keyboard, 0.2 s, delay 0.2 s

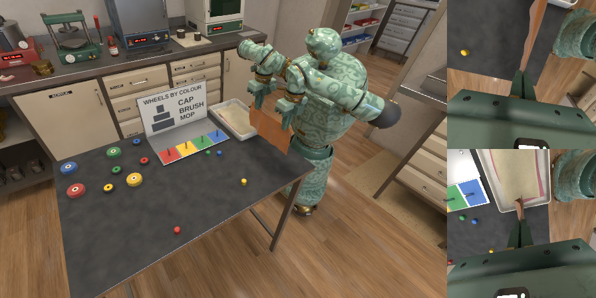R 161 526 834, -3 100 -1, 83 3 55, 2. L 250 524 691, -2 100 -2, 84 3 55, 2. Base. Camera 691, 1 68 73, 100 -2 0

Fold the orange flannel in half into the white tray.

R> a19 w19 k1 j1 x2 L> a18 w18 k1 x2
